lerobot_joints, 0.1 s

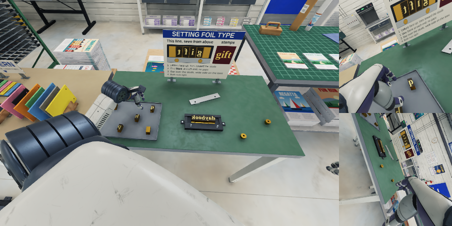R joints -6 55 15 124 75 -67 -47, 469 -340 209, 41 -11 -91, 48 87 10, 96, tips 15 -12 123, 21 106 124, 4 106 125, -13 107 122, -28 104 102. L joints -22 31 29 124 30 -73 37, 402 450 90, 14 -20 -97, -81 -59 0, 30, tips 14 -16 124, 15 -78 126, 7 -44 74, -10 -40 66, -21 -39 59. Torso joints 797. Base. Head 37 54. Camera 108 44 649, 47 36 -81, 60 -80 0
{"right_j1.pos": -5.5, "right_j2.pos": 54.9, "right_j3.pos": 15.2, "right_j4.pos": 123.8, "right_j5.pos": 74.6, "right_j6.pos": -67.4, "right_j7.pos": -46.9, "right_grip.pos": 100, "right_thumb_x.pos": 15.0, "right_thumb_y.pos": -12.1, "right_thumb_z.pos": 123.1, "right_index_x.pos": 21.1, "right_index_y.pos": 105.7, "right_index_z.pos": 124.2, "right_middle_x.pos": 4.0, "right_middle_y.pos": 106.3, "right_middle_z.pos": 125.3, "right_ring_x.pos": -12.5, "right_ring_y.pos": 106.7, "right_ring_z.pos": 121.6, "right_little_x.pos": -28.1, "right_little_y.pos": 104.4, "right_little_z.pos": 102.2, "left_j1.pos": -22.0, "left_j2.pos": 30.7, "left_j3.pos": 28.9, "left_j4.pos": 123.9, "left_j5.pos": 30.4, "left_j6.pos": -73.1, "left_j7.pos": 36.8, "left_grip.pos": 31, "left_thumb_x.pos": 14.4, "left_thumb_y.pos": -15.9, "left_thumb_z.pos": 124.2, "left_index_x.pos": 14.6, "left_index_y.pos": -77.7, "left_index_z.pos": 125.7, "left_middle_x.pos": 6.6, "left_middle_y.pos": -43.7, "left_middle_z.pos": 74.3, "left_ring_x.pos": -9.7, "left_ring_y.pos": -39.9, "left_ring_z.pos": 65.6, "left_little_x.pos": -21.4, "left_little_y.pos": -38.9, "left_little_z.pos": 59.5, "t1.pos": 797.0, "forward.pos": 0.0, "left.pos": 0.0, "turn_left.pos": 0.0, "pan.pos": 37.0, "tilt.pos": 53.8}

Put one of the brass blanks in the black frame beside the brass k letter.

{"right_j1.pos": -5.4, "right_j2.pos": 54.9, "right_j3.pos": 15.0, "right_j4.pos": 123.8, "right_j5.pos": 74.4, "right_j6.pos": -67.4, "right_j7.pos": -46.8, "right_grip.pos": 100, "right_thumb_x.pos": 14.9, "right_thumb_y.pos": -12.0, "right_thumb_z.pos": 123.1, "right_index_x.pos": 21.1, "right_index_y.pos": 105.6, "right_index_z.pos": 124.2, "right_middle_x.pos": 3.9, "right_middle_y.pos": 106.3, "right_middle_z.pos": 125.3, "right_ring_x.pos": -12.6, "right_ring_y.pos": 106.7, "right_ring_z.pos": 121.6, "right_little_x.pos": -28.2, "right_little_y.pos": 104.3, "right_little_z.pos": 102.2, "left_j1.pos": -28.7, "left_j2.pos": 31.7, "left_j3.pos": 40.9, "left_j4.pos": 116.6, "left_j5.pos": 45.1, "left_j6.pos": -65.6, "left_j7.pos": 26.8, "left_grip.pos": 31, "left_thumb_x.pos": 14.5, "left_thumb_y.pos": -16.0, "left_thumb_z.pos": 124.2, "left_index_x.pos": 14.7, "left_index_y.pos": -78.5, "left_index_z.pos": 125.7, "left_middle_x.pos": 6.6, "left_middle_y.pos": -43.7, "left_middle_z.pos": 74.4, "left_ring_x.pos": -9.8, "left_ring_y.pos": -39.9, "left_ring_z.pos": 65.8, "left_little_x.pos": -21.2, "left_little_y.pos": -38.7, "left_little_z.pos": 59.6, "t1.pos": 797.0, "forward.pos": 0.0, "left.pos": 0.0, "turn_left.pos": 0.0, "pan.pos": 37.1, "tilt.pos": 53.6}
